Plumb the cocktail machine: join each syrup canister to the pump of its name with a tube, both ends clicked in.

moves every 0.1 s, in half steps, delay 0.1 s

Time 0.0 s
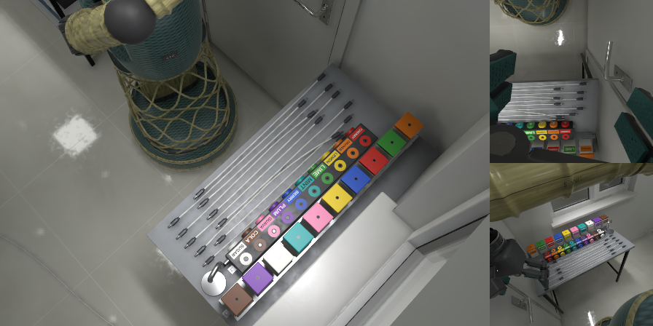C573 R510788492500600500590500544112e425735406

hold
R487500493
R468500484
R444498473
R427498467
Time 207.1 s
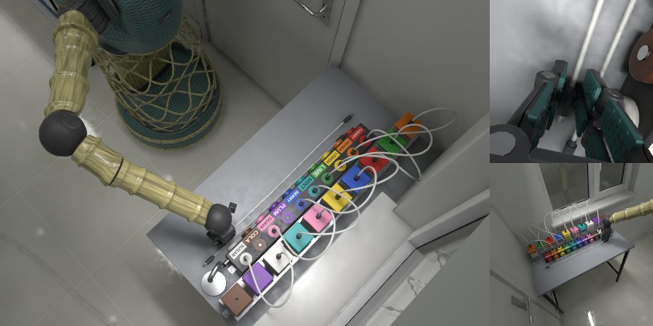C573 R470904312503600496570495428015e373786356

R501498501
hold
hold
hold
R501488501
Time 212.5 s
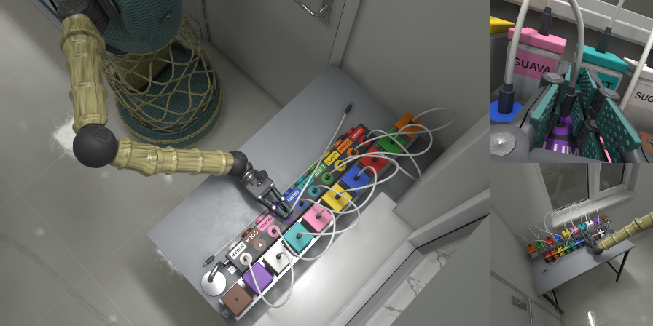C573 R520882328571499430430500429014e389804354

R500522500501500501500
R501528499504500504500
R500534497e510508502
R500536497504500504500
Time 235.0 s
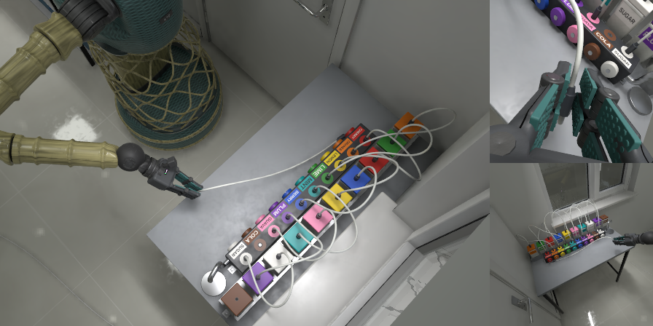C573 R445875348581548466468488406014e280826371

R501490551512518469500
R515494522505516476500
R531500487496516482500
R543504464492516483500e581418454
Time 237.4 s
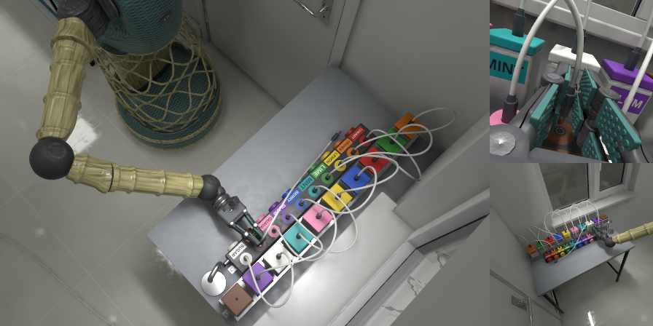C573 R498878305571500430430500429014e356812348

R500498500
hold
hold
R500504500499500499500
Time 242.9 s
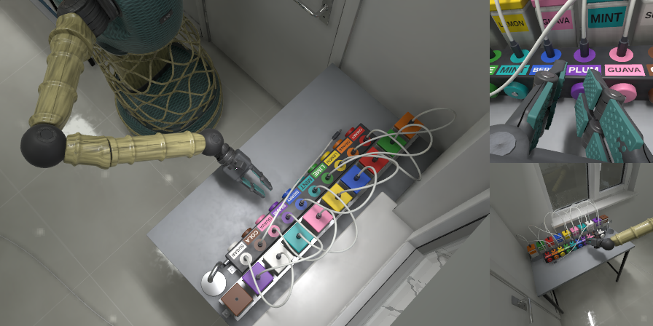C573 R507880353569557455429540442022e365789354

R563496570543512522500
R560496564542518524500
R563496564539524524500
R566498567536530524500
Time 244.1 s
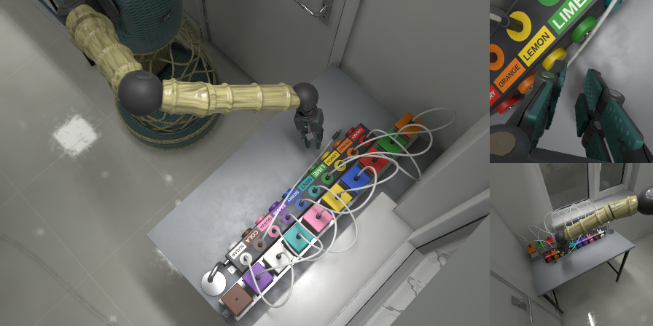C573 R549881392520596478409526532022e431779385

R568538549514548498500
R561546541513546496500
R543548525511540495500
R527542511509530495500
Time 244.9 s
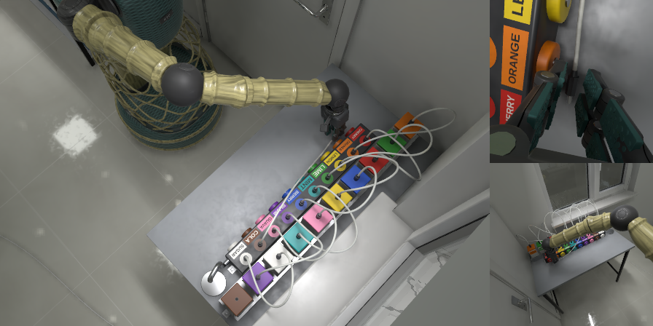C573 R565894403514598485435521573022e447791394

R497520500497498497500
R496542501496498496500
R499546501496498496500
R503534497
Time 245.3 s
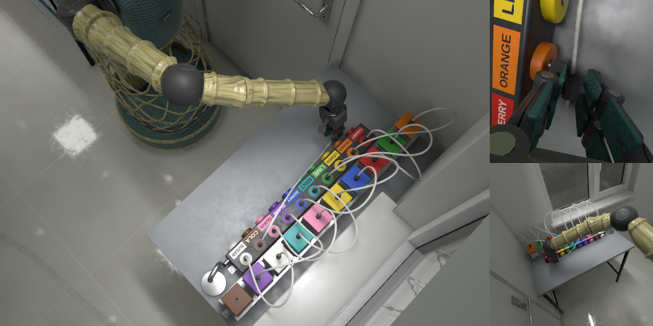C573 R564900403516597483434523572022e448793394

R503522497
R501512499
hold
R500500500
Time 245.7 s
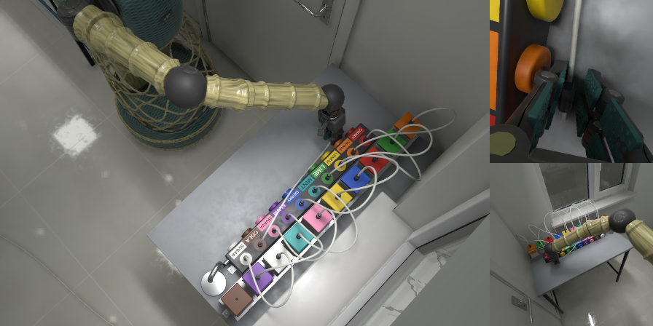C573 R565904402517597482434524571022e449795394

R500500500500500500478
hold
hold
hold
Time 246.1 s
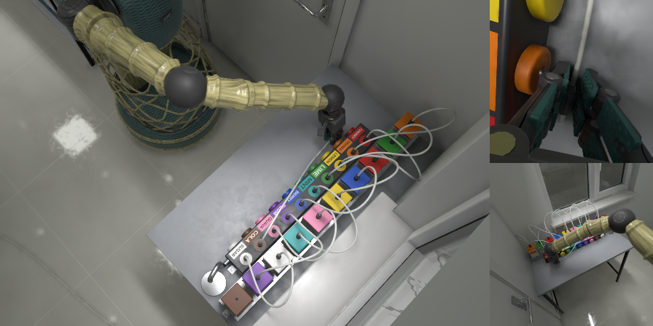C573 R565904402517597482434524571015e449795394

hold
hold
hold
hold
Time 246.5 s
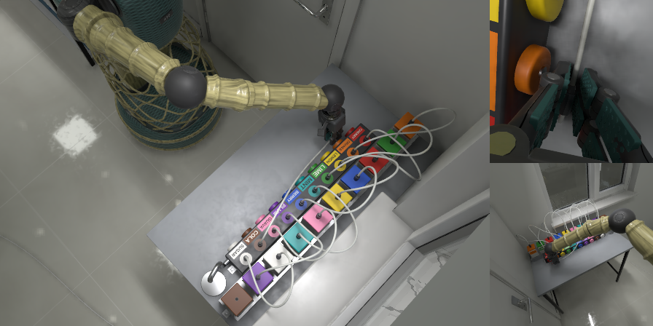C573 R565904402517597482434524571014e449795394

R489472497
R472444491499498501500
R448424475494488508500
R429422457491474517500
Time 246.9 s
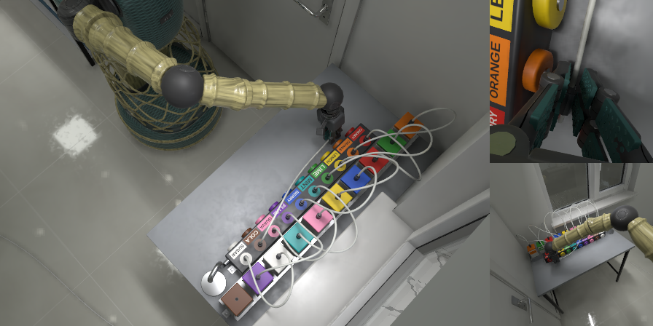C573 R561897401516597481433525570014e443787391

R420430444490464521500
R414440435485460522500
R411446430482458522500
R413450425481458521500
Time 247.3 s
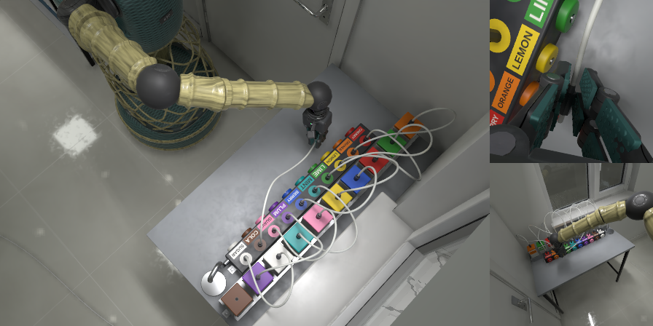C573 R544882388509596475414520547014e428776384

R414458421478458518500
R415462418477458516500
R415466416474458513500
R416466414471458508500
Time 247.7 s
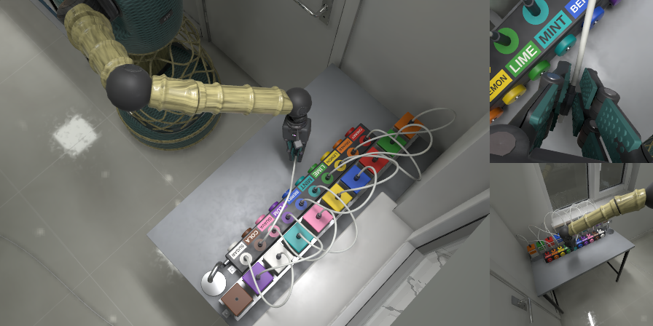C573 R523872369508591460402513511014e411767379

R420468413469462505500
R422470412463468502500
R425472409458474499500
R425474406455478496500
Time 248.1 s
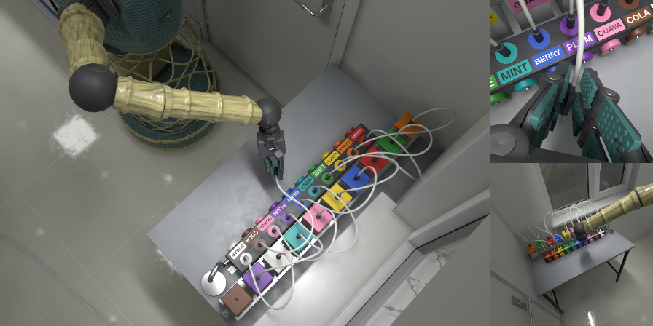C573 R508867352517581443402511486014e392759376

R428476403453486494500
R431478400451494492500
R436480398451502492500
R441480394449506493500
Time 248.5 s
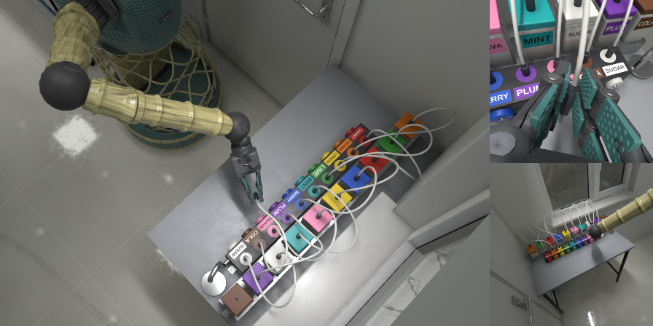C573 R493862331527556422404508473014e381757374

R445484390449510493500
R451486387449514493500
R462488382449518496500
R475492380452518499500e558548486
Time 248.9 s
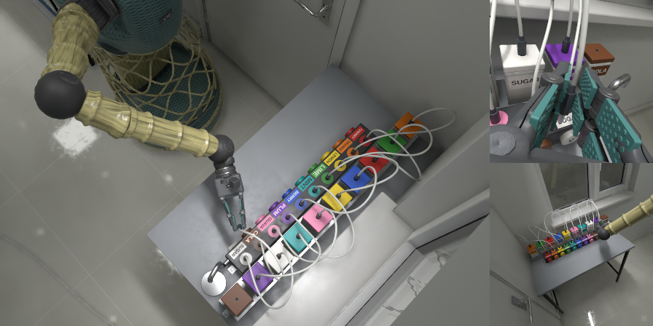C573 R481858307522524405402504478014e382764369

R498498378460518499500e571556488
R515502382469514499500e570562486
R520502385480508499500
R514500390
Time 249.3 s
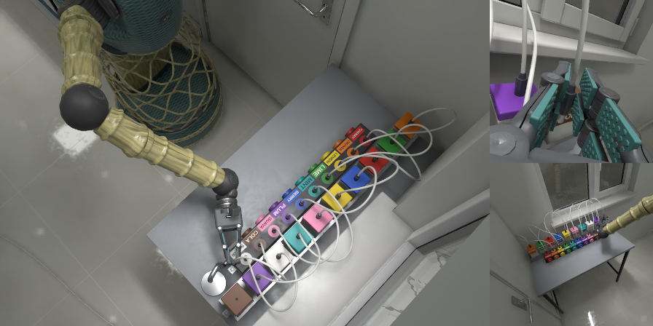C573 R481858281512498401401499488014e395776366

R508500410
R508500432
R507498463
hold
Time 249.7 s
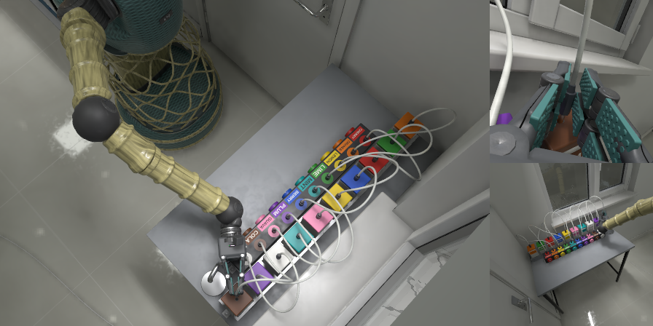C573 R483858264511496401401499489014e396782364

hold
hold
hold
hold
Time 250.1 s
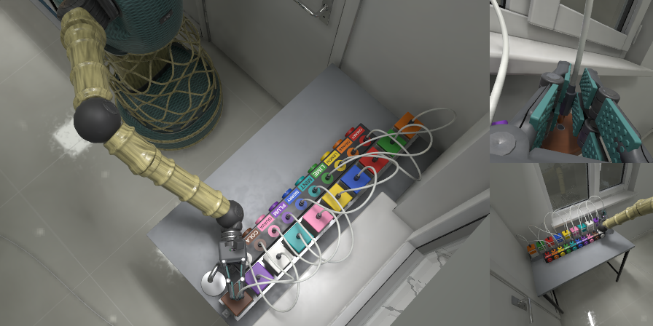C573 R483857263511496401401499489014e396782364

R501500501
R503500503
hold
hold
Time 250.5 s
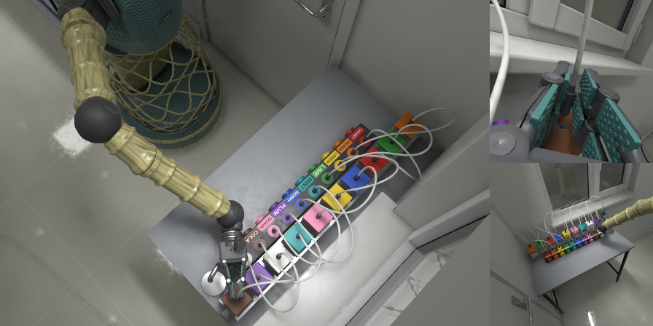C573 R484858263511496401401500489014e396782364

hold
R496500498503502500500
R492504497
R493510498501500501500
R499516501
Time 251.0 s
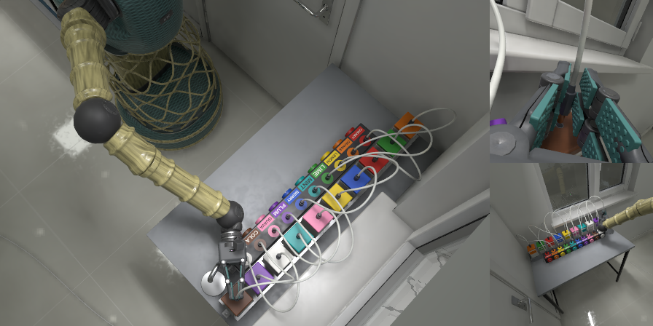C573 R482859263511498401401499489014e396782363

R501520501503500500500
R501522501
R500528500504500502500e509512497
R500538500507500502500e509512497
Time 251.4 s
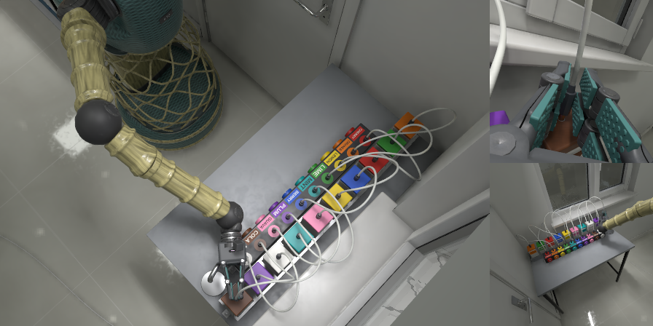C573 R483862263511498401401499489014e397784363

R500536500e506512497
R499544499e504516496
R500544497510500502500
R500540497
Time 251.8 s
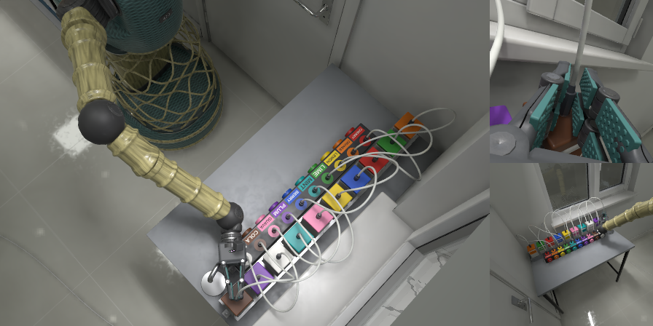C573 R483863263510497401401500490014e398786363

R500514500507500502500
R500498500501498501500
R500494500
hold
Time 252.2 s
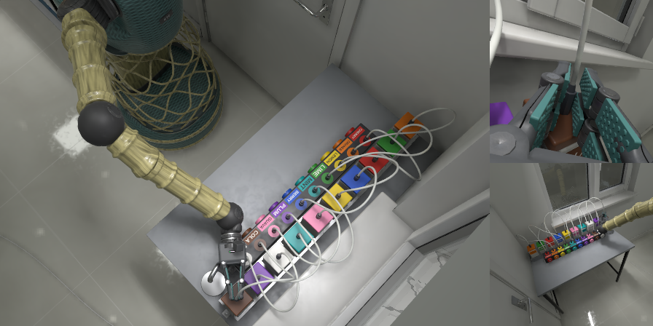C573 R483863263511498401401500489014e397785363

hold
hold
R500498503
hold
hold
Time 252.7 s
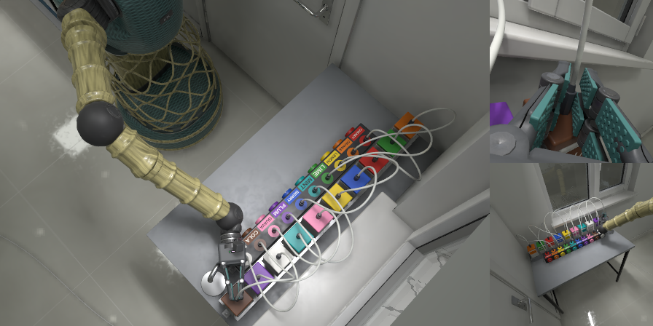C573 R483863263511498401401500489014e397785363

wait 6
R500498503500500500510
R500496503500500500507
R500496503
hold
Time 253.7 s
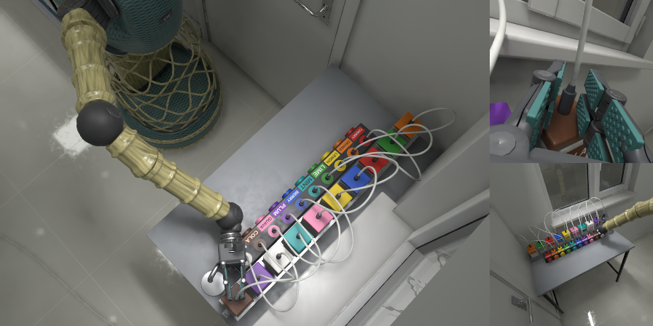C573 R483863263511498401401500489021e397784363

hold
hold
R498498513
R498498530
R496500554
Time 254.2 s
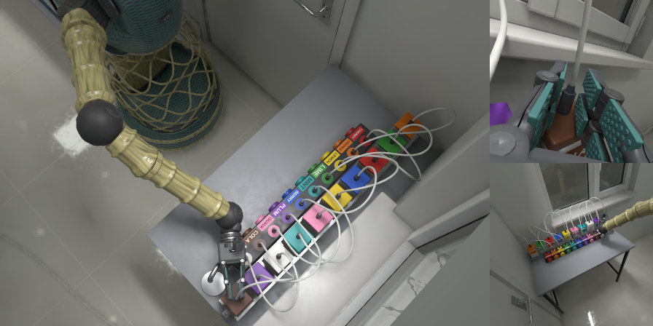C573 R482863265511498401401500489021e396783363

R494500575
R490500589
R490500595e501470516
R492500593
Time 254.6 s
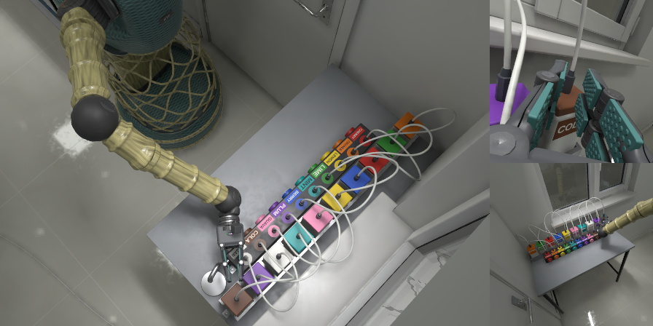C573 R480864283511498401401500489021e395777366

R493500592
R492500593
R490500595
R492500585e514482515
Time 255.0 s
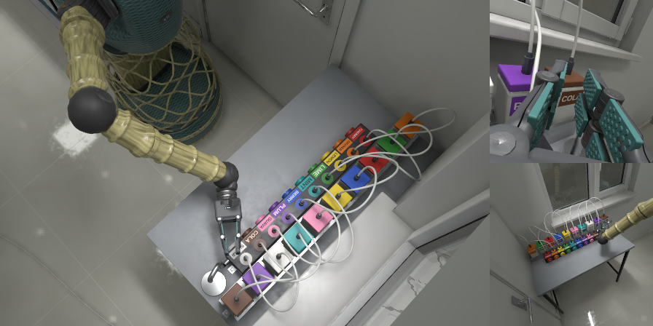C573 R478864301511498401401500489021e395772368

R495500565
R499500540
R500502517
hold
